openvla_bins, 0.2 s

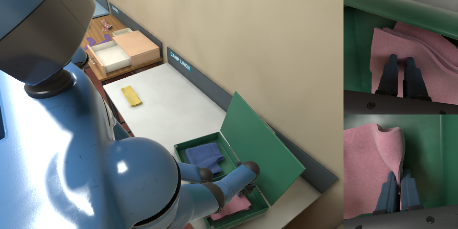R 347 397 1098, 3 71 70, 95 -24 21, 10. L 217 449 1063, 33 80 49, -29 -41 87, 14. Base. Camera 1111, -4 -71 -70

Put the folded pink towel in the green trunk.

130 130 130 128 129 127 16 128 128 128 128 128 128 38 128 128 128
